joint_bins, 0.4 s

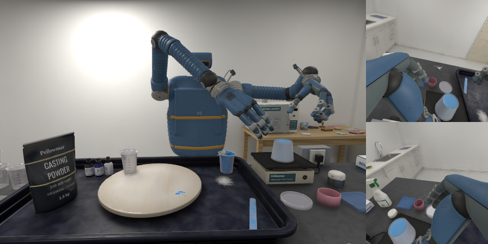R joints 136 -3 37 93 20 -3 6, 694 226 276, -15 62 -77, 98 17 -6, 109, tips 26 8 198, 37 143 200, 7 143 199, -22 143 194. L joints 134 98 66 117 94 60 -124, 582 498 315, 18 -62 -76, -94 -35 5, 110, tips 26 -7 198, 37 -142 200, 7 -143 199, -22 -143 194. Torso joints 322. Camera 1577 -138 452, -98 2 -18, 2 100 -1

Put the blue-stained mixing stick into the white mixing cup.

128 129 128 129 128 128 128 182 128 128 128 128 128 128 128 128 128 128 128 128 128 127 128 129 128 128 129 182 128 128 128 128 128 128 128 128 128 128 128 128 128
